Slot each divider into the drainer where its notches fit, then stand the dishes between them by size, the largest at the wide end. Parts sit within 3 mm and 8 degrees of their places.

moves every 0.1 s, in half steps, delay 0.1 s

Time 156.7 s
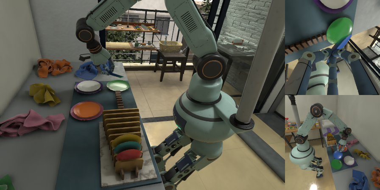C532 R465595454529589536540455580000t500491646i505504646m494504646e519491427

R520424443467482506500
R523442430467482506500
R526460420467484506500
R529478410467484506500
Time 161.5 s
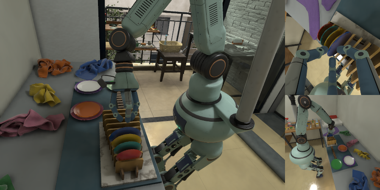C532 R495593361513585448478553582024t500480647i517510647m483510646e543478417

hold
R498500504
R486502521502502500500
R471504540504504500500
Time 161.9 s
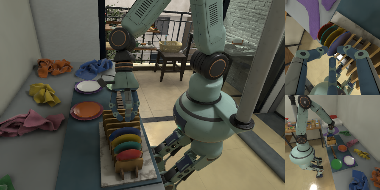C532 R495593361513585449478553582024t500480647i517510647m483510646e543478417

R456508559506504500500
R447514572506506500500
R444522578506508500500
R444526578508508501500
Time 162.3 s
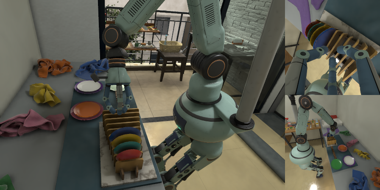C532 R487594371511586451480550584024t500480647i517510647m483510646e539479419

R444530576508506503500
R444532576508506503500
R444534576508508501500
R444534576508508501500
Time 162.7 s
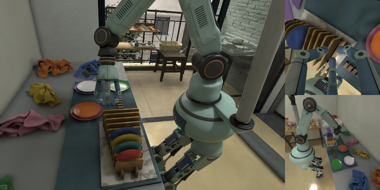C532 R474600389508589454484546587024t500480647i517510647m483510646e530484423

R446532574508506503500
R446532576508506503500
R444532576508508501500
R444532576508508501500
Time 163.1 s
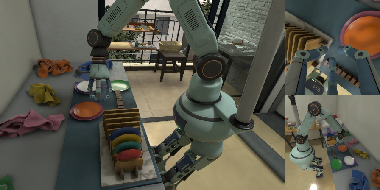C532 R461609408505591459489541590024t500480647i517510647m483510646e520491428

R446532574508508503500
R449532572508506503500
R458526557506506502500
R469518540506504502500
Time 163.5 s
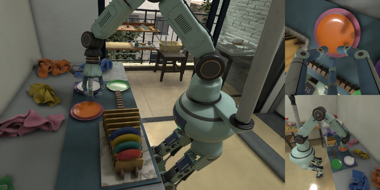C532 R449616424503593464494536593024t500480647i517510647m483510646e511499435

R484508521
hold
hold
hold
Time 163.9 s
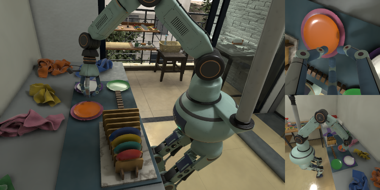C532 R444618430501594466495534594024t500480647i517510647m483510646e508502437

hold
R500518500
R500534498
R501534492500500498500
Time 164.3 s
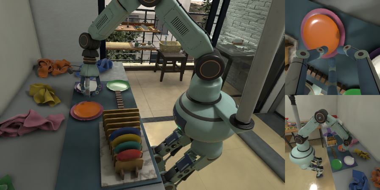C532 R444620430501594466495534594024t500480647i517510647m483510646e508503437

R501524484
R500516478
R502510476
R502510474
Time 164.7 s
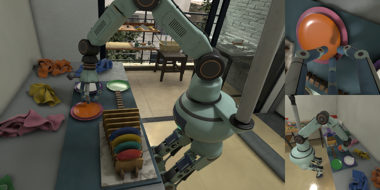C532 R444625427502594466495534594024t500480647i517510646m482510646e505506436

R502512472
R502510472m500501501
R502506472
hold
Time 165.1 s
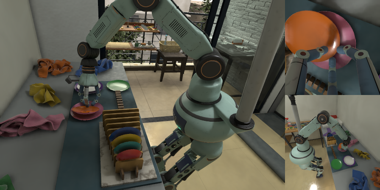C532 R445627421502594466496534594024t500480647i517510646m483510646e505506433

R500498498
R500494504
R500488504
R500480502
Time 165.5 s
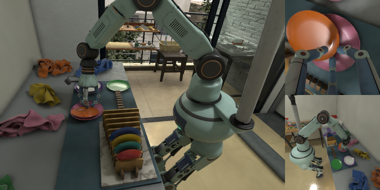C532 R445626419502594466496534594024t500480647i517510647m483510647e505506432

R500476502
R500482500
R500494500
hold
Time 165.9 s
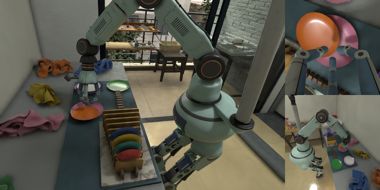C532 R445623420502594466495534594024t500480647i517510647m483510647e507503432

hold
R501494482516500501500
R501490462532500502500
R502486452538500501500
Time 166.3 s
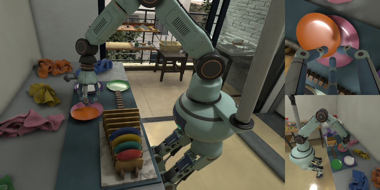C532 R445622419502595470496530595024t500480647i517510647m483510647e508502431

R501488454538500501500
R499488456540500503500
R501490458540500501500
R501492460540500501500
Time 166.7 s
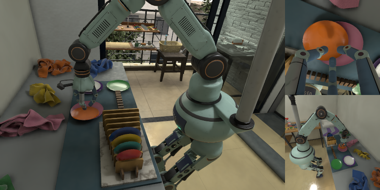C532 R446619408500600503495497600024t500480647i517510647m483510647e511500418

R501494464538500503500
R501494466538500503500
R501494464540500501500
R500494452538500501500
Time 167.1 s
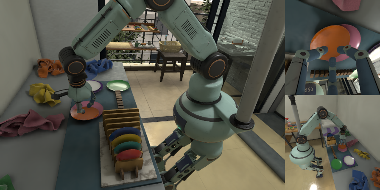C532 R446618402499596528495472596024t500480647i517510647m483510647e511502407

R500494442536500503500
R502498444536500503500
R501504454536500501500
R500522470526500500500
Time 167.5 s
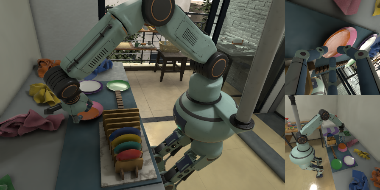C532 R446616390498583556496444582024t500480647i517510647m483510647e508512394

R501534486514500501500
R502524496
R500508500
hold
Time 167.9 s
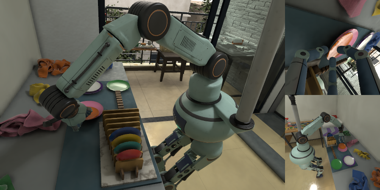C532 R446621388497577564496436576024t500480647i517510647m483510647e506521387

hold
R504508506
R507516515
R505518518
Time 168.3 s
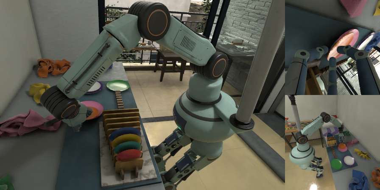C532 R447622389497577564496436577024t500480647i517510647m483510647e506521387

R501516518t500505500i496497500m505497500
R499510512
R500506504t500505500i496497500m505497500
Rt500505500i495497500m505497500
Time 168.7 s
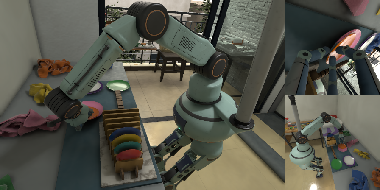C532 R447625392497577564496436577016t500484647i514508647m486508647e505521388

R500500500t500505500i495498500m505497500
Rt500505500i495497500m505497499
Rt500500499i495497500m506496500
Ri495497499m506496499
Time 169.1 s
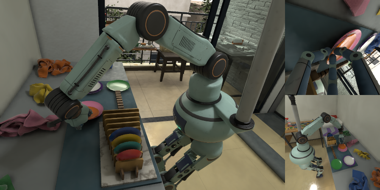C532 R447625392497577564496436577007t500488647i510506647m491506647e505521388

Rt500500499i495497499
Rt500509497i492495495m508495494
Rt500515493i485491489m515491488
Rt500519490i479488484m521488483
hold
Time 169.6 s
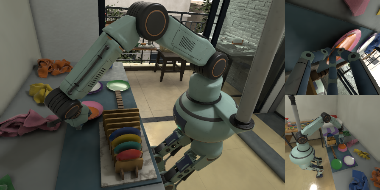C532 R447625392497577564496436577000t500489646i506503646m495504646e505521388

hold
R500482500
R502462500
R508442497490498499500
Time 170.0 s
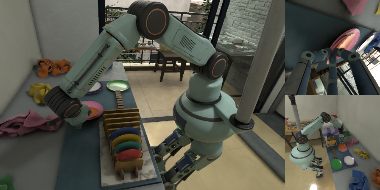C532 R447624392497577564496436577000t500490646i506504646m495504646e505520389

R515428493480498499500
R521422493472498496500
R523422492466496496500
R525422490464496495500
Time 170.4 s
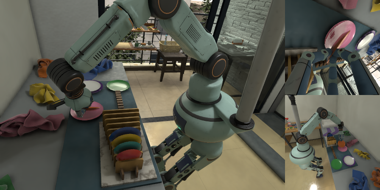C532 R451608390497586550494450586000t500491646i506504646m495504646e512506395

R525422490464496495500
R525424490464496493500
R525428488464496493500
R527434488462496495500
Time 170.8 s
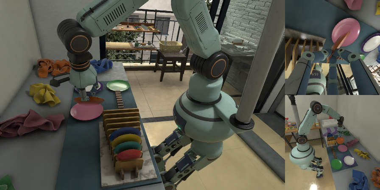C532 R456591387499597525489475596000t500491646i506504646m495504646e524491405

R529442488464496495500
R535450485464496493500
R542458479466496494500
R552470472464496493500
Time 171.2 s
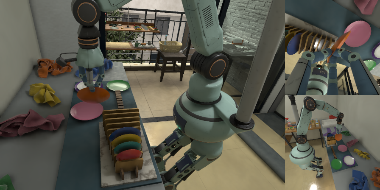C532 R463579383503600498485502599000t500491646i506504646m495504646e535482413

R564484469464496493500
R571494465464496495500
R573502463464496495500
R569506463464496493500
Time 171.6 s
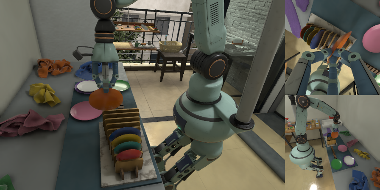C532 R477576375506596472482529594000t500491646i506504646m495504646e546477418

R565506467464496493500
R558506470468496494500
R552506474472496494500
R529504486484498497500
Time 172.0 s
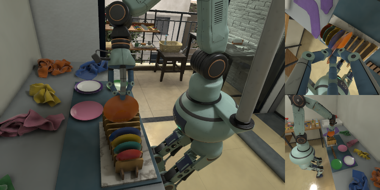C532 R491577367511586450481552584000t500491646i506504646m495504646e553474421

R508502497
R500500500498500500500
hold
hold
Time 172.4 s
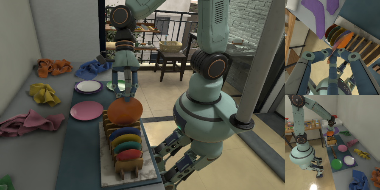C532 R494577366512583445481556581000t500491646i506504646m495504646e554474422

hold
hold
hold
R502500500
hold
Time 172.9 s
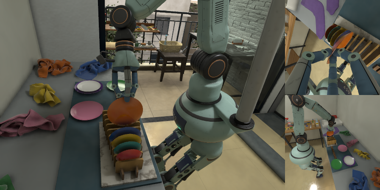C532 R494577366512583445481556581000t500491646i506504646m495504646e554474422

hold
hold
R500516498506502498500
R500536496510502499500
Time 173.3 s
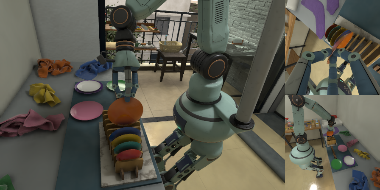C532 R494577366512583446482556581000t500491646i506504646m495504646e554474422

R500546496
R500548500
R500548502
R500546500502500502500
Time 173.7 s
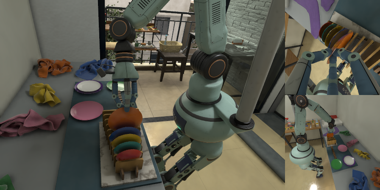C532 R494586365512585449482552583000t500491646i506504646m495504646e548476420

R502538494506500502500
R503530490510500503500
R501522492508500503500
R500516496
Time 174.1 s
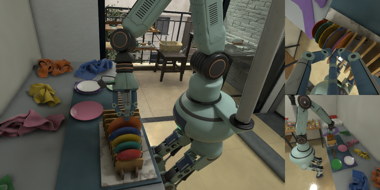C532 R494596364511588453482548586000t500491646i506504646m495504646e544478417

R500510500502502500500
hold
hold
R500500498t500512493i485491489m515490489
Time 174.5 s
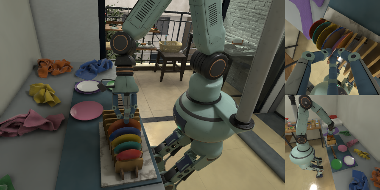C532 R494598364510588454482547586000t500491646i506504646m495504646e542478416

Rt500504498i495497497m505496497
R500500498t500499500i501500500m499500500
Rt500497500i503501500m497501500
Rt500496500i504502500m496502500
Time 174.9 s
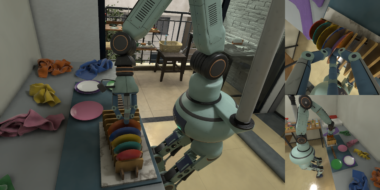C532 R494598363510588454482547587003t500489646i507505647m494505647e542478416

R500498502t500490500i509505500m490505500
R500492506t500491500m490505500
R499484510t500495500m493503500
R497472514t500500501
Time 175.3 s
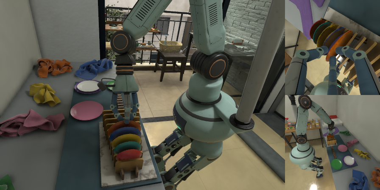C532 R494597364510588454482547586019t500480646i514508646m486509646e543478417

R497464516t500501500
R497476510i501500500m499500500
hold
hold
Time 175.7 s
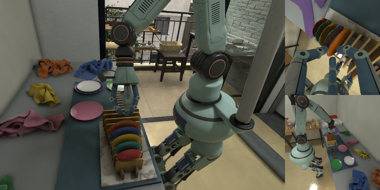C532 R494591367510588454482547586023t500480646i517510647m483510647e547476419

R500500500
R500500502
R493502516
R484508531
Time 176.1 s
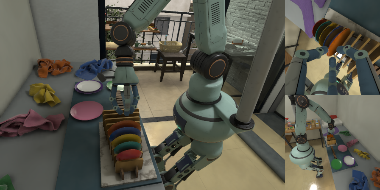C532 R494591367510588454482547586024t500480646i517510647m483510647e547476419

R470514556502500500500
R460518577504502500500
R455520589504502500500
R453520593
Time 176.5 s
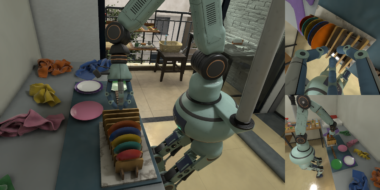C532 R486594381510589455483546587024t500480646i517510647m483510647e543478420

R451522593504502500500
R451522593506502502500
R453522591
R453522593504502500500
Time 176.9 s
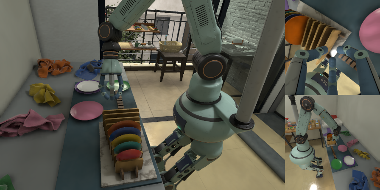C532 R475599402509590457483544588024t500480646i517510647m483510647e534481425

R451522593506502500500
R451520591
R451520591504502502500
R453522593504502502500
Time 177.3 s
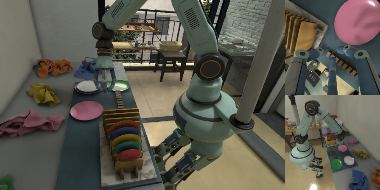C532 R466603420508591459484542589024t500480646i517510647m483510647e524488432

R453522593504502500500
R451522593504502500500
R451522591506502502500
R453520593506502502500
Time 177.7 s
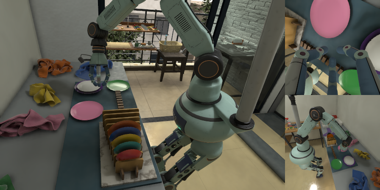C532 R454609443507592461485540591024t500480646i517510647m483510647e515496442

R451520593
R451522593504502500500
R451522591
R453522591504502502500
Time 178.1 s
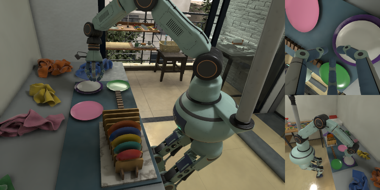C532 R443613463507593463486537592024t500480646i517510647m483510647e507508452

R453522591504504502500
R456520583504502502500
R467514564
R479510543502502502500
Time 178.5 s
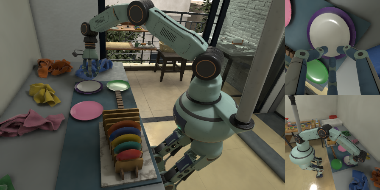C532 R433618482505594465487535593024t500480646i517510647m483510647e501524463

R488504521
R496502506502500500500
hold
R500500498
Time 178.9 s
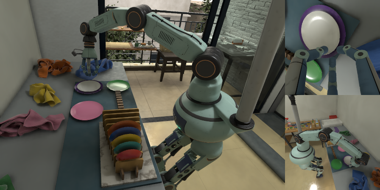C532 R431619486505594466487535593024t500480646i517510647m483510647e499531467

R500502498
R500518498
R500532498
R501532492
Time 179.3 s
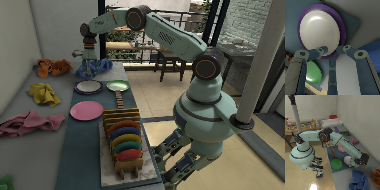C532 R431621486505594466487534593024t500480646i517510647m483510647e499531467

R501524486
R501514480
R504510474
R504510472
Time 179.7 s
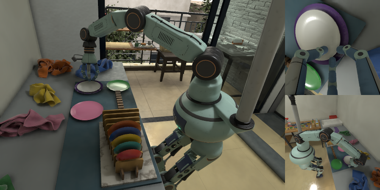C532 R431625483504594466487534593023t500480646i517509646m483509646e498532466

R504512472
R504510472i501502501
R504508472
R501502484m500501501
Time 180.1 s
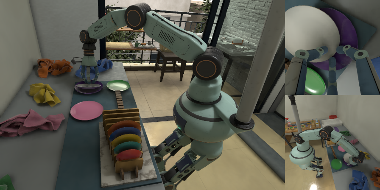C532 R432627477504594466487534593023t500480646i517509646m483510646e498529463

hold
R500494504
R500488504
R500480504
